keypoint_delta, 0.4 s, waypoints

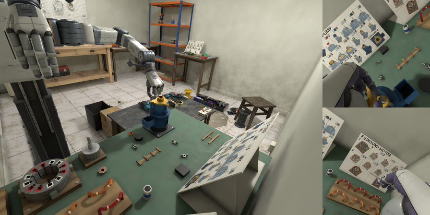R -281 108 389, 1 100 0, 59 0 -81, 96, tips 15 -12 123, 21 106 124, 4 106 125, -13 107 122, -28 104 102. L -27 338 715, -3 100 -3, -57 1 82, 4, tips 17 -30 107, 19 -55 108, 6 -44 68, -9 -42 60, -21 -40 54. Base. Camera 537, 3 48 88, 100 -6 0

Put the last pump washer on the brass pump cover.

R500500500498500499501500501r500500500 L500505500502501496497501503t500499499i501503499m500500500r500500500l500501501 B500500500
